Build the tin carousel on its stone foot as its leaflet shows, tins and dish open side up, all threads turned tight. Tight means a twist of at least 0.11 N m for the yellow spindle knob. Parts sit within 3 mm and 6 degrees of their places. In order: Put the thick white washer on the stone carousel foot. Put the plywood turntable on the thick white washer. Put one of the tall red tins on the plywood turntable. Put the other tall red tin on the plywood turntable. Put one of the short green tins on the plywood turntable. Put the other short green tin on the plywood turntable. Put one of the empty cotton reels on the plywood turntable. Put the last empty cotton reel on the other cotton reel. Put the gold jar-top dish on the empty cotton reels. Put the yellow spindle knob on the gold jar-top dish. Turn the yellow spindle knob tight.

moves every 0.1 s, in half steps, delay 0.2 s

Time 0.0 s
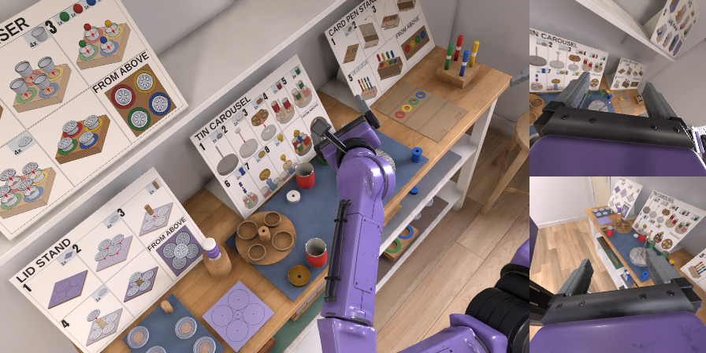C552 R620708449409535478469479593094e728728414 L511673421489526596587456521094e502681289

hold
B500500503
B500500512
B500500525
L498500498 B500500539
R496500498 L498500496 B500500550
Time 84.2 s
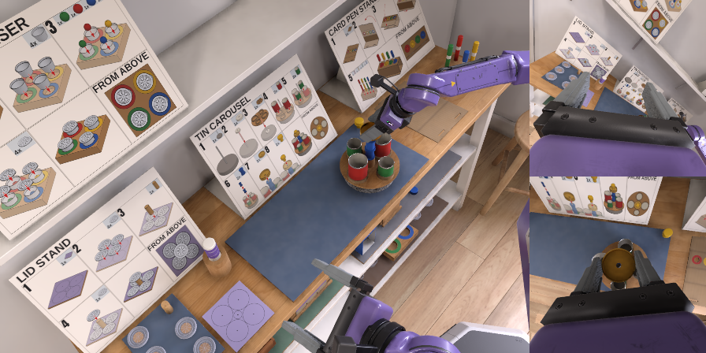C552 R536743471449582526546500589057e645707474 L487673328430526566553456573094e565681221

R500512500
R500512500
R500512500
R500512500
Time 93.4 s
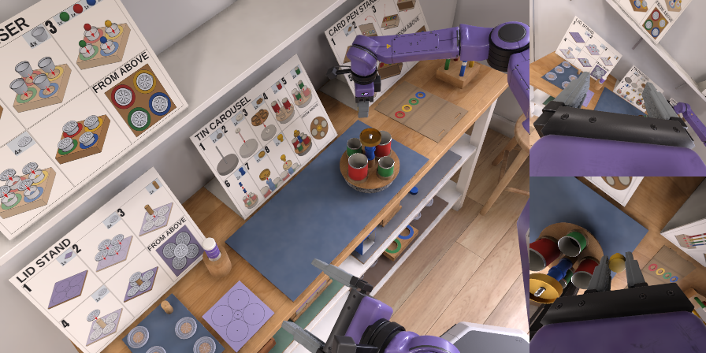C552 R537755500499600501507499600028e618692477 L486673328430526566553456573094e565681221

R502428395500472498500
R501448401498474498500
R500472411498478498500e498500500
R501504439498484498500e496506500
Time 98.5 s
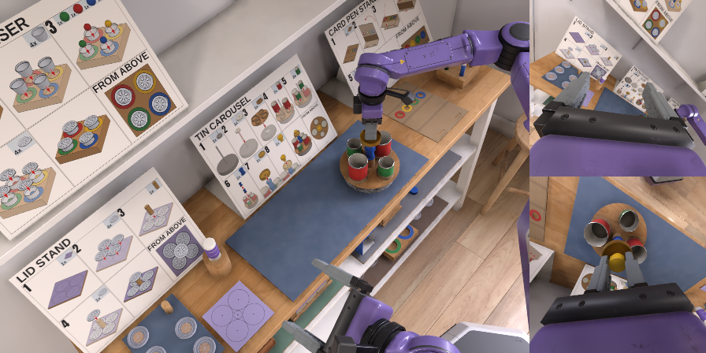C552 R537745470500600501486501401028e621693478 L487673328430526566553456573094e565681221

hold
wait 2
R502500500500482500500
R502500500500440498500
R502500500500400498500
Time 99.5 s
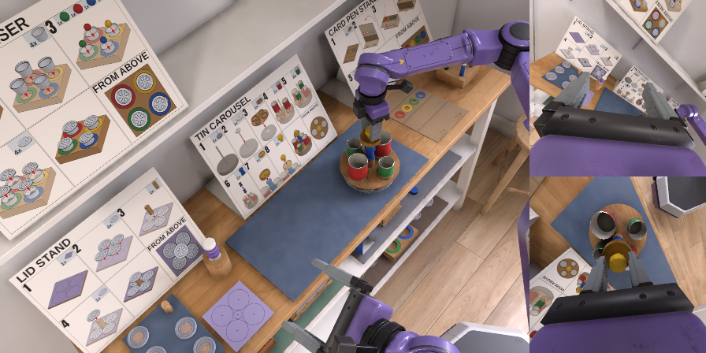C552 R537745470500600500542500409037e621692478 L487673328430526566553456573094e565681221

R500500500500364500500
R500500500500364500500
R500500500500364500500
R500500500500366500500
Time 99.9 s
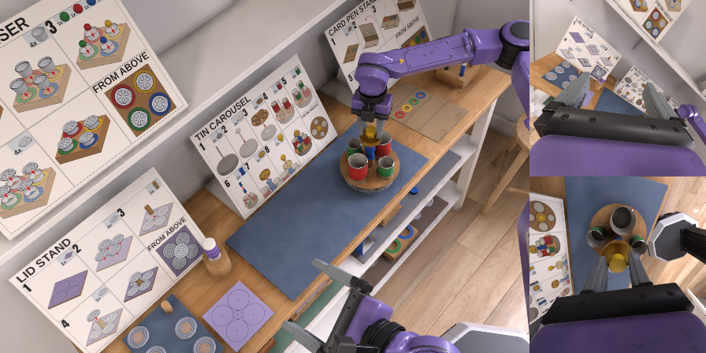C552 R537745470500600500595500469037e621692478 L487673328430526566553456573094e565681221

R500500500500366500500
R500500500500366500500
R500500500500364500500
R500498498500364500500
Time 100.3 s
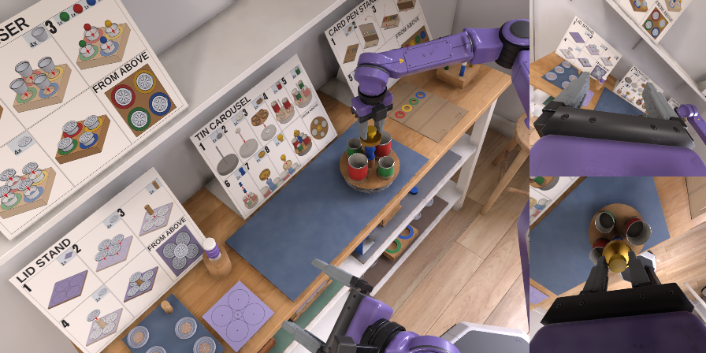C552 R537745470500600500588500547037e621691477 L487673328430526566553456573094e565681221

R500498498500364500500
R500500500500366500500
R500500500500366500500
R500500500500366500500
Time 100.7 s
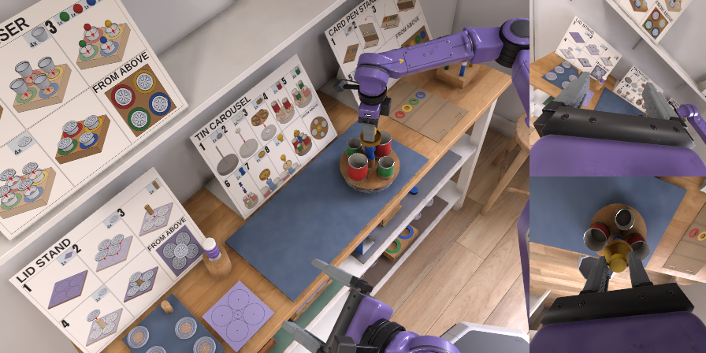C552 R537745470500600500526500597037e621690477 L487673328430526566553456573094e565681221

R500500500498364500500
R500500500498364500500e498502500
R500500500500364500500
R500500500500366500500
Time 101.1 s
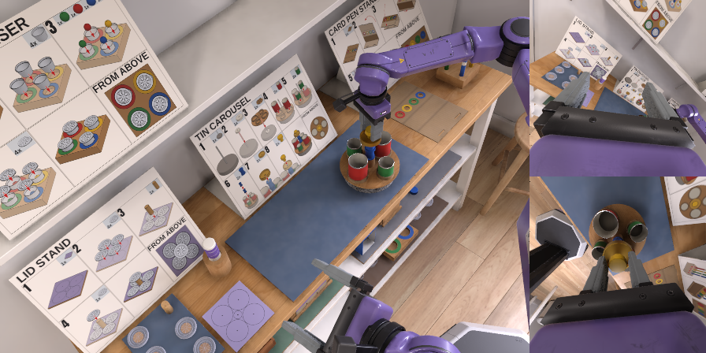C552 R537745470500600500447500585037e621689477 L487673328430526566553456573094e565681221

R500500500500366500500
R500500500500366500500
R500500500500364500500
R500500500500364500500
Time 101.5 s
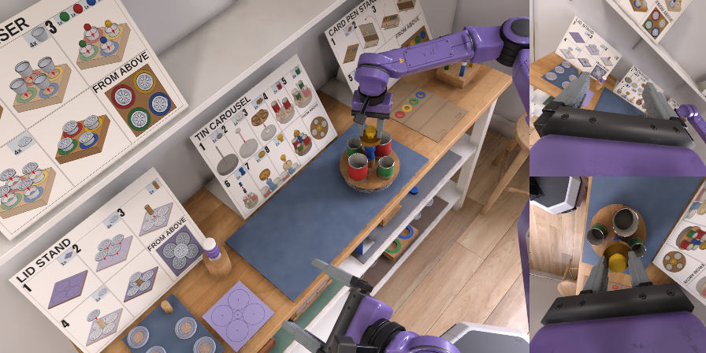C552 R537745470500600500402500520037e621690477 L487673328430526566553456573094e565681221

R502500500500364498500
R500498500500382498500
R500500500500424500500
hold
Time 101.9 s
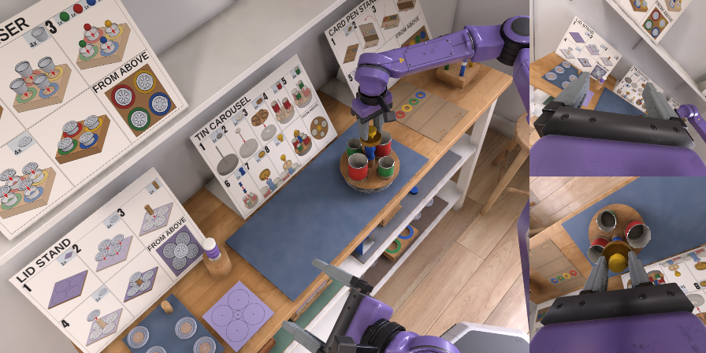C552 R537745470500600500418500443037e621689477 L487673328430526566553456573094e565681221

R500500500500490500500
R502500500500498500482
hold
R500500500
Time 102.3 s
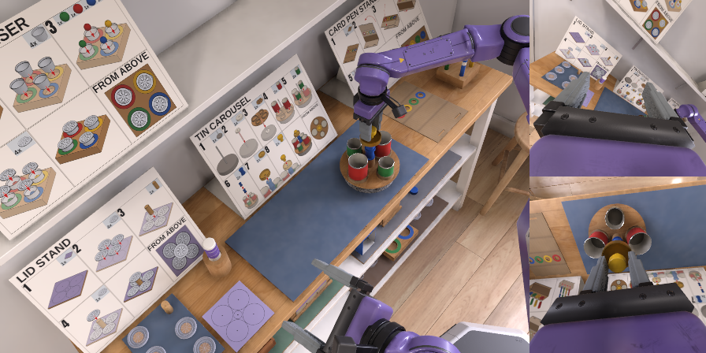C552 R537745470500600500434500425037e621688477 L487673328430526566553456573094e565681221

hold
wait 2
R500500500500546500500
R500500500500592500500
R500500500500624500500
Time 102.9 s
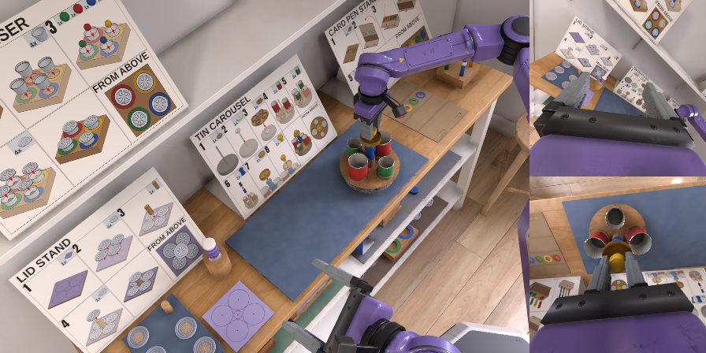C552 R537745470500600500434500425028e621688477 L487673328430526566553456573094e565681221

R500500500500632500500
R500500500500634500500
R500500500500636500500
R500500500500636500500
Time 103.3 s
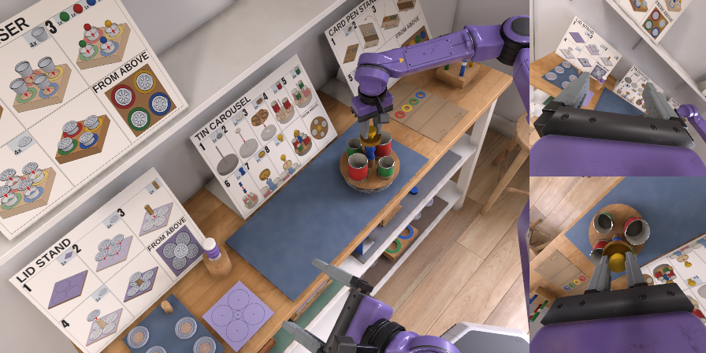C552 R537745470500600500403500477028e621689477 L487673328430526566553456573094e565681221

R500500500500636500500e502512502
R500500500500636500500
R500500500500634500500
R500500500500634500500
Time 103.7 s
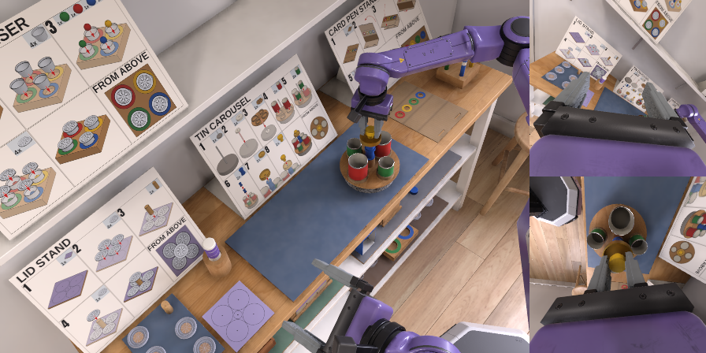C552 R537745470500600500417500555028e621689477 L487673328430526566553456573094e565681221

R500500500500634500500
R500500500500636500500
R500500500500636500500
R500500500500636500500
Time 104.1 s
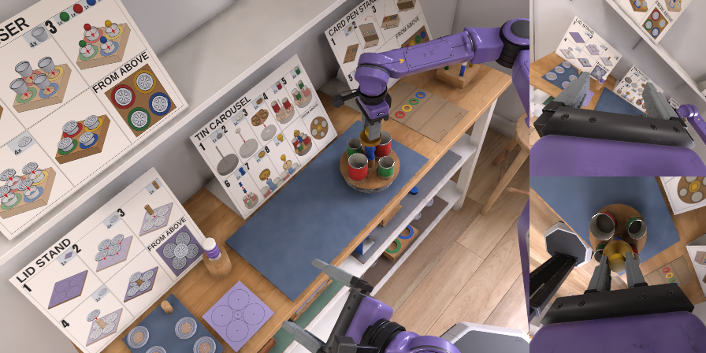C552 R537745470500600500483500598028e621691477 L487673328430526566553456573094e565681221

R500500500500636500500
R500500500500636500500
R500500500500634500500
R500500500500634500500
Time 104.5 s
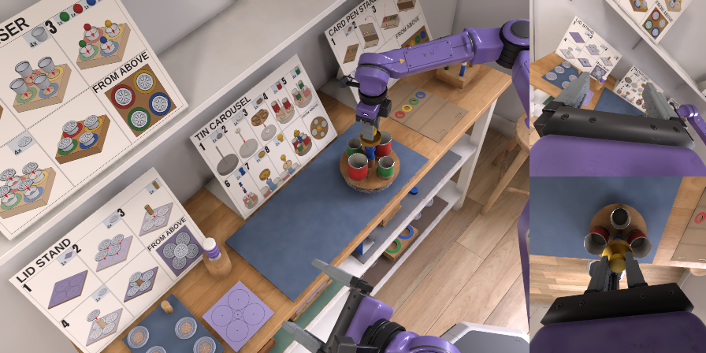C552 R537745470500600500560500580028e621691477 L487673328430526566553456573094e565681221

R500500500500634500500
R500500500500636500500
R500500500500636500500
R500500500500636500500
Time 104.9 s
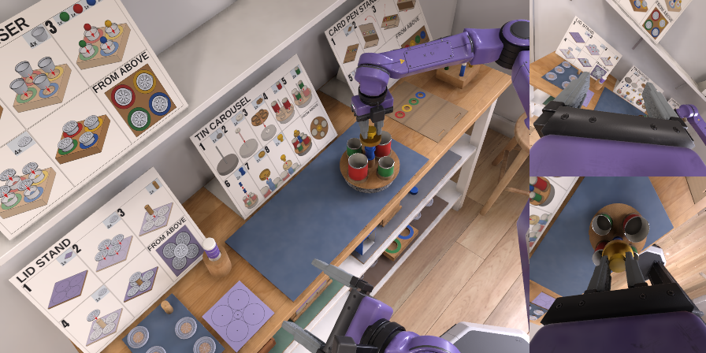C552 R537745470500600500599500512028e621692477 L487673328430526566553456573094e565681221

R500500500500636500500
R500500500500634500500
R500500500500634500500
R500500500500634500500
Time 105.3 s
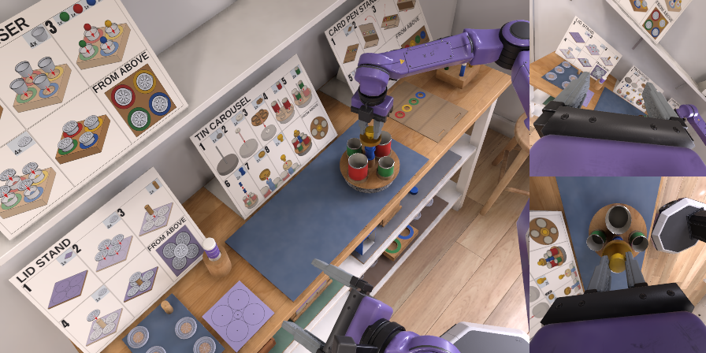C552 R537745470500600500576500436028e621692478 L487673328430526566553456573094e565681221

R500500500500628500500
R500500500500590500500
R500500500500548500500
hold
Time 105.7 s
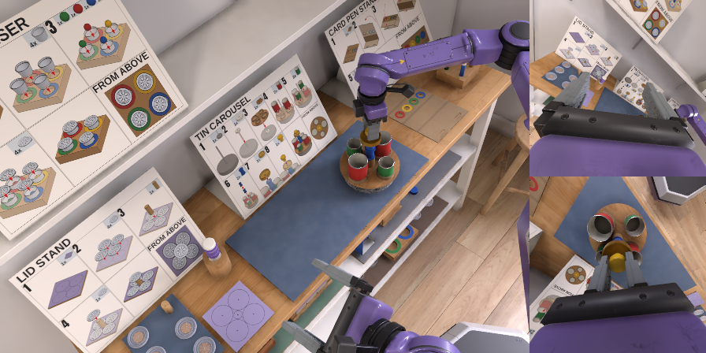C552 R537745470500600500507500400028e621692478 L487673328430526566553456573094e565681221

hold
hold
R500500500500500500510
R500500500500500500509
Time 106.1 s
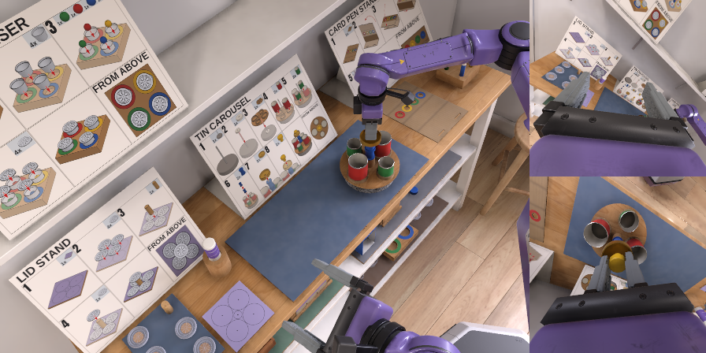C552 R537745470500600500486500401028e621692478 L487673328430526566553456573094e565681221

hold
hold
R500500500500492500500
R500500500500454500500
R500498500500410500500
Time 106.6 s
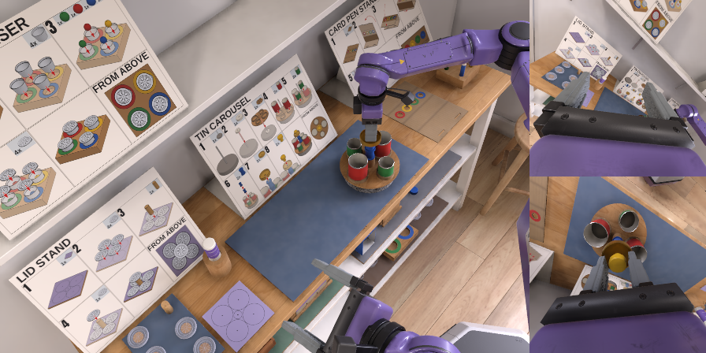C552 R537745470500600500486500401037e621692478 L487673328430526566553456573094e565681221

R500498500500380500500
R500500500500368500500
R500500500500366500500
R500500500500364500500e498502500
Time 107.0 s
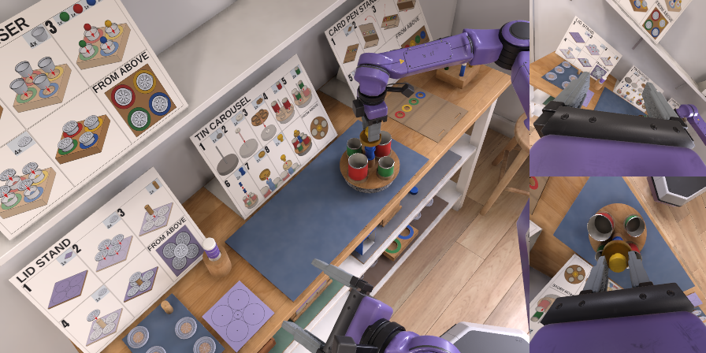C552 R537745470500600500528500404037e621692478 L487673328430526566553456573094e565681221

R500500500500364500500
R502500500500366500500
R500500500500366500500
R500500500500366500500
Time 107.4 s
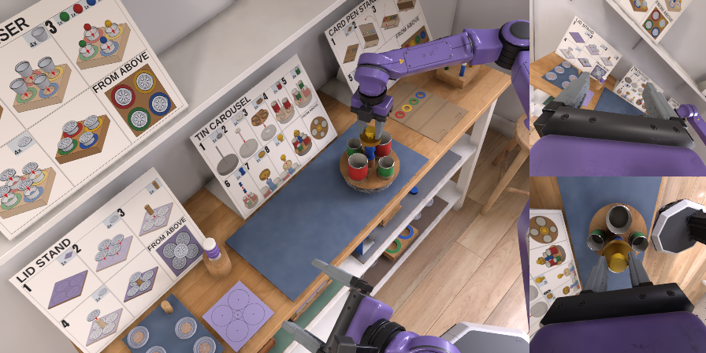C552 R537745470500600500589500454037e621692478 L487673328430526566553456573094e565681221

R500500500500364500500
R500498500500364500500
R500500498500364500500
R500500498500366500500
